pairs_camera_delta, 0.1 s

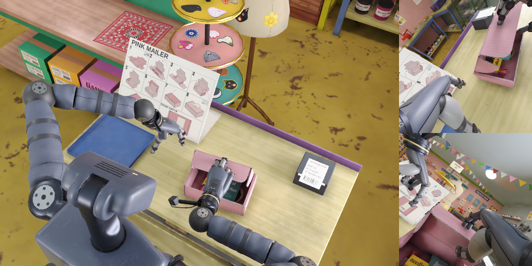R 67 134 1395, 26 -6 96, 25 -96 -13, 46, tips 15 16 124, 24 77 126, 7 78 126, -10 40 66, -22 39 59. L -114 47 1509, -16 71 69, -84 27 -47, 96, tips 15 12 123, 23 -105 124, 6 -106 125, -10 -40 66, -21 -39 60. Base. Camera 2190, 1 -64 -76

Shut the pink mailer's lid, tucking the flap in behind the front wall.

R: position x=-6 y=+23 z=+4 rotation rx=-0.3 ry=+0.0 rz=+0.2 grip=-2 thumb thumb_x=+0 thumb_y=+1 thumb_z=+0 index index_x=+0 index_y=-2 index_z=+0 middle middle_x=+0 middle_y=-2 middle_z=+0 ring ring_x=+0 ring_y=+0 ring_z=+0 little little_x=+1 little_y=+0 little_z=-1 | L: position x=+0 y=+0 z=+0 rotation rx=+0.1 ry=+0.1 rz=+0.1 thumb thumb_x=+0 thumb_y=+0 thumb_z=+0 index index_x=+0 index_y=+1 index_z=+0 middle middle_x=+0 middle_y=+0 middle_z=+0 ring ring_x=+0 ring_y=+0 ring_z=+0 little little_x=+0 little_y=+0 little_z=+0 | base forward=+0 left=+0 turn_left=+0.0
